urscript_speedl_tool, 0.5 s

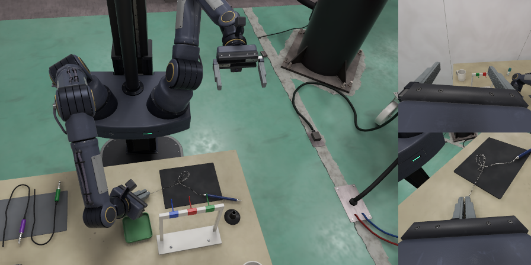R -101 1039 496, 46 65 61, 80 0 -60, 4. L 165 642 642, 8 9 -99, -99 8 -8, 110. Camera 1054, 6 80 59, 100 -8 0

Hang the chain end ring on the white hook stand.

speedl(in_tool([0.003, -0.001, -0.002, 0.00, 0.00, 0.00]), a=5) # right
rq_move(255) # right
speedl(in_tool([0.000, 0.000, 0.000, 0.00, 0.00, 0.00]), a=5) # left
rq_move(0) # left
